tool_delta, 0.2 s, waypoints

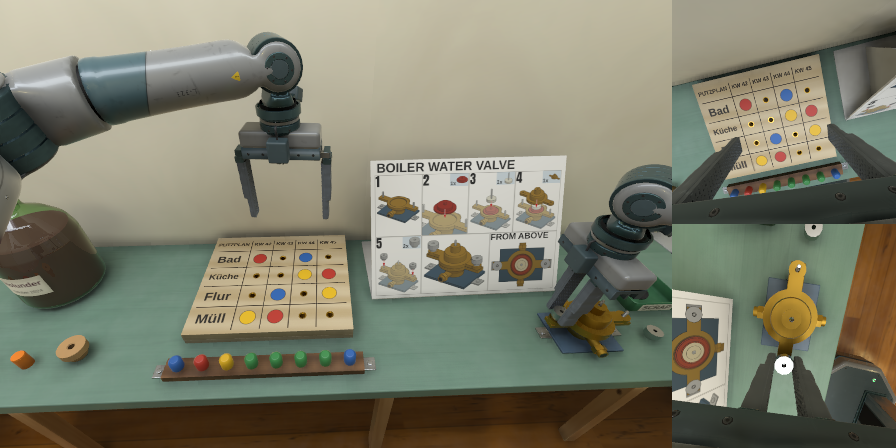R 422 491 351, 0 100 0, 4 0 -100, 26. L -90 355 488, 0 100 0, 100 0 -4, 128. Base. Camera 563, 0 62 78, 100 0 0

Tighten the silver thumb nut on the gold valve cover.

R500500499500500548490 L500500500500500500500 B501500500
